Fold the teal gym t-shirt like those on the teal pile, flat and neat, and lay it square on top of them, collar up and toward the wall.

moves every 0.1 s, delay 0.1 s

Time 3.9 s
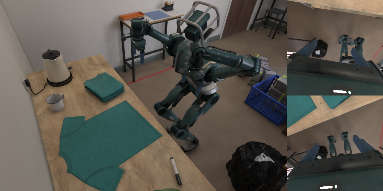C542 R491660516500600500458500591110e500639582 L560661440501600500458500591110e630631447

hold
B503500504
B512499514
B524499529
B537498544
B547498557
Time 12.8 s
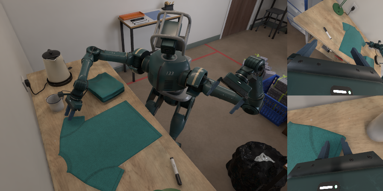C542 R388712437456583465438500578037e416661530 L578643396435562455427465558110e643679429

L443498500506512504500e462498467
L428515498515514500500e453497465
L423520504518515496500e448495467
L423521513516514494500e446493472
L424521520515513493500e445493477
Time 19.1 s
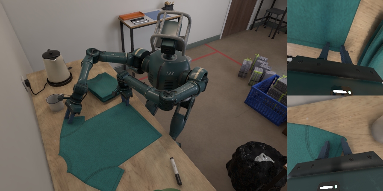C542 R386718436456582465438500578037e415664529 L470721474500600500438500579034e529669427

R501502499500500500494 L500502499500500500495
R501502498500500500490 L501502498500500500490
R502502497 L502502498
R501502497501500500495 L502502498500500500497
R502502497
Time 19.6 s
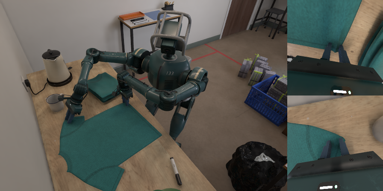C542 R387718435456582465438500578023e416664529 L471721474500600500438500579021e529669426

R501502498500500500496 L501502497501499500495
R501502498 L502502497
R501502498500500499495 L502502497500500500496
R502502497 L502502498
R502502498500500500494 L502502497500500500494
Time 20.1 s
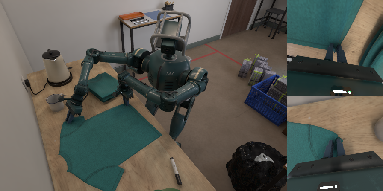C542 R387718434456582465438500578013e416664527 L472721473500600500438500578012e530669425

R502502497500500500494 L502502496500500500494
R502502497 L503502496
R502502497 L502502497500500499500
hold
hold
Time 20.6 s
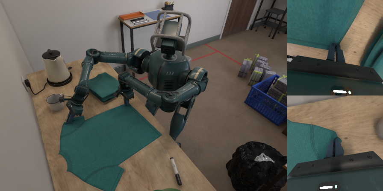C542 R389718433456582465438500578005e416664526 L472721472500600500438500579005e531669424

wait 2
R500496499 L501500499501500500500
R501490498 L501497499501500501500
R502486496 L501495498502500502500
R503485495 L501495499502500502500
R503484495 L501495499502500502500
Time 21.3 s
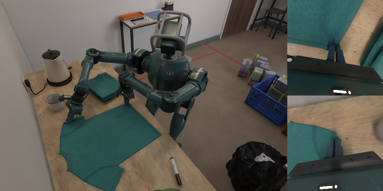C542 R389715432456583465438500578005e417663526 L473720471499600501438498578005e532669423

R504483494 L501495498502500502500
R506483492 L502494497503500502500
R507482491 L503494497503500502500
R508482489 L503494496503500502500
R510482488 L503494496503500502500
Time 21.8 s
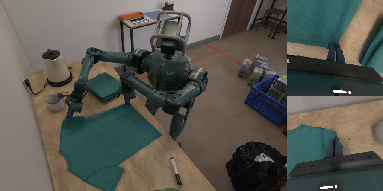C542 R392706428456583465438500578005e418659523 L474717470495600506438492578005e536669420

R511483486 L503494495504500503500
R512483484 L504494495504500503500
R514484482 L505494495504500503500
R515486481 L505495494503500502500
R516488480 L505496493503500502500
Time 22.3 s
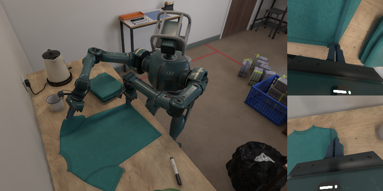C542 R398697421456583465438500578005e422656515 L475714468490599512439484577005e541670416

R517490478 L505497493504500503500
R518493477 L506497493504500503500
R518496477 L506498493504500503500
R518499477 L506498492504500503500
R518501477 L506499492504500503500
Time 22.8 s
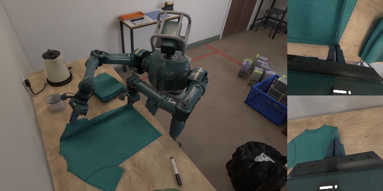C542 R406693410456583465438500578005e429654504 L478712464485597519440476576005e547673412

R518504477 L506500492504500503500
R517506478 L506501493504500503500
R516509479 L505502493503500503500
R516511480 L505502494503500503500
R514513482 L504503495504500503500
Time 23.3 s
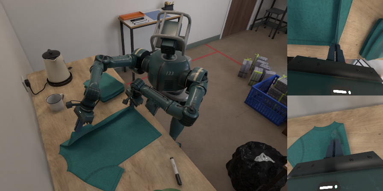C542 R416695398456583465438500578005e438656492 L481713460480595525441468574005e555677408

R513513484 L504503494504500503500
R511515485 L504504495503500502500
R510515487 L503504496503500502500
R509517489 L503504496503500502500
R508516490 L503504496503500503500
